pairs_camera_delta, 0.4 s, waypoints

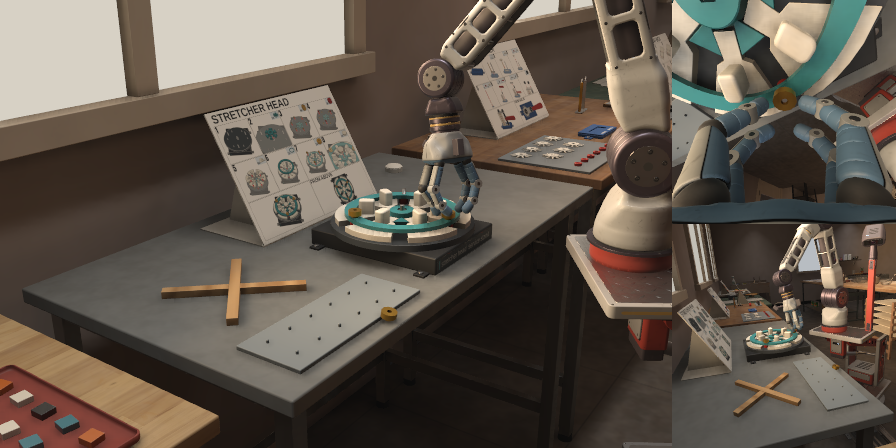R 229 -32 1500, 10 99 12, 93 -14 35, 32, tips 18 -24 146, 18 24 146, -18 19 145, -18 -20 145. Base. Camera 584, -2 -94 -34

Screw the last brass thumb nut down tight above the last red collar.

position x=-31 y=+6 z=-66 rotation rx=+0.0 ry=-4.4 rz=-1.5 grip=+4 thumb thumb_x=+1 thumb_y=-2 thumb_z=+0 index index_x=+0 index_y=+2 index_z=+0 middle middle_x=+0 middle_y=+6 middle_z=+1 ring ring_x=+0 ring_y=-7 ring_z=+1 | base forward=+0 left=+0 turn_left=+0.0
